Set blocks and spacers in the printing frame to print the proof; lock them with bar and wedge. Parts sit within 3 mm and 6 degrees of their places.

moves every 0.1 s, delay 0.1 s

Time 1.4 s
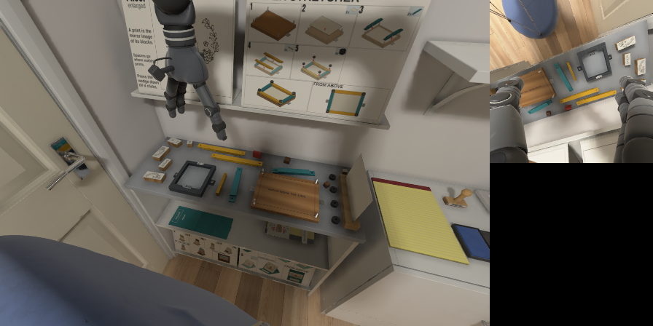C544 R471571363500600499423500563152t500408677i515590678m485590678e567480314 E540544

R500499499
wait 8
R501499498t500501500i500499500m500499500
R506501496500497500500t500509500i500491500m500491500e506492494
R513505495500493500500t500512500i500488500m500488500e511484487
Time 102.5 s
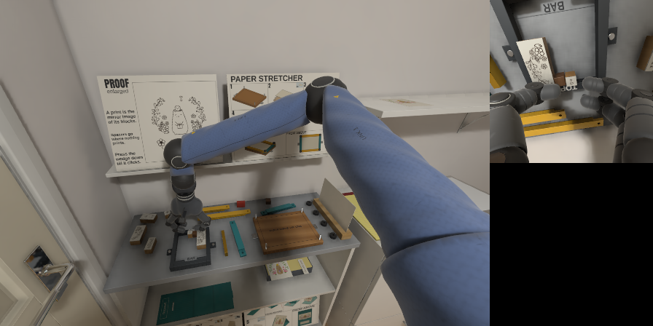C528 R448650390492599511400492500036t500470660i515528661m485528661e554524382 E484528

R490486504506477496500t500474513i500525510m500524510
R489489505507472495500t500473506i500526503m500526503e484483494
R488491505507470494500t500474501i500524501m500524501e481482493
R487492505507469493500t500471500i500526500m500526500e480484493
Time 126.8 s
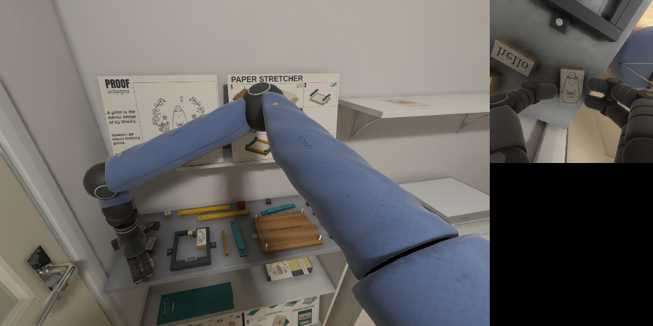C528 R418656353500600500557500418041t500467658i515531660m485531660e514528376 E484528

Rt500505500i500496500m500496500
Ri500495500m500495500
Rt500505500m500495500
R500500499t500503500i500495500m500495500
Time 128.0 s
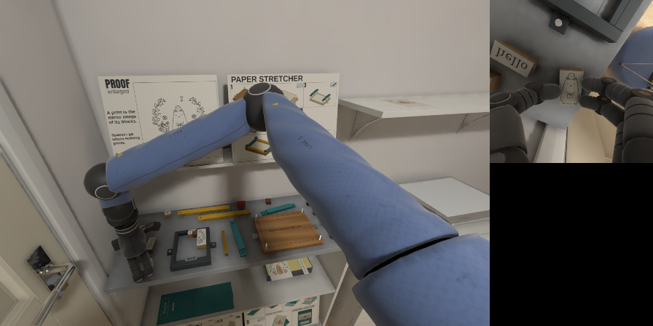C528 R418656353500600500557500418028t500473658i515523660m485523660e515528376 E484528

Ri500495499
hold
hold
hold
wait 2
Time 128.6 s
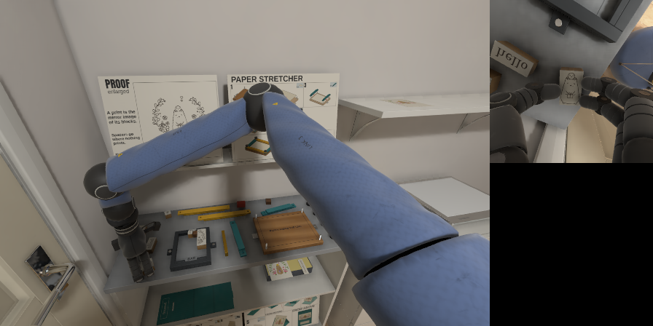C528 R418656353500600500557500418028t500473659i515523660m485523660e515528376 E484528

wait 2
R499496499
R499493499e501495499
R500489499e502493499
R501486500500499500500e504492499
R504480502500496500500e508487499
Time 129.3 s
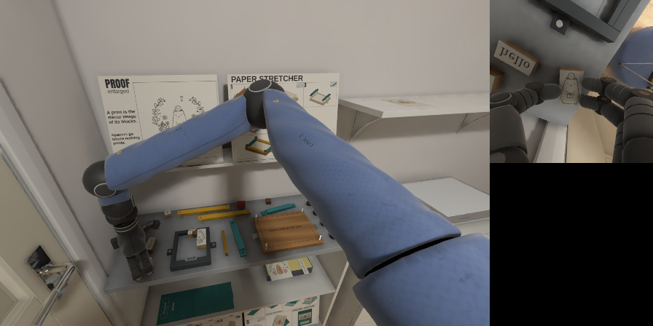C528 R418653353500600500557500418028t500473659i515523660m485523660e515526376 E484528

R509476505500491500500
R518477512500482500500
R527481519500473500500
R532487522500469499500
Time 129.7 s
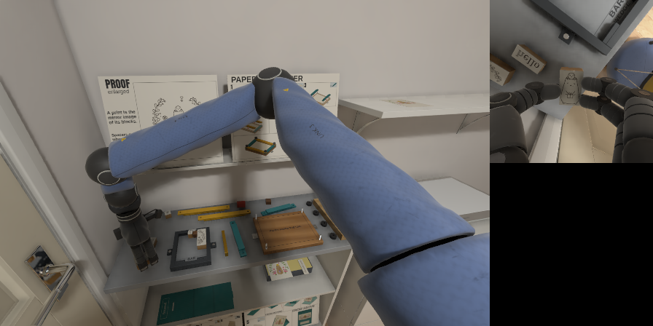C528 R422645356500600500569501428028t500473659i515523660m485523660e521518376 E484528

R533492523501469499500
R532496522501469500500e531486500
R532497522500469500500e531485499
R532498522500469499500e529489500
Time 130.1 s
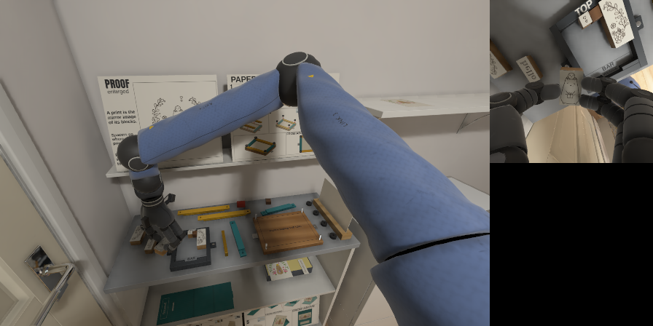C528 R436641367499600501594501466028t500473659i515523660m485523660e535510376 E484528

R531499522501470499500e528492500
R526504517501475499500e522497501
R520507513501481499500e515499501
R511509507501489500500
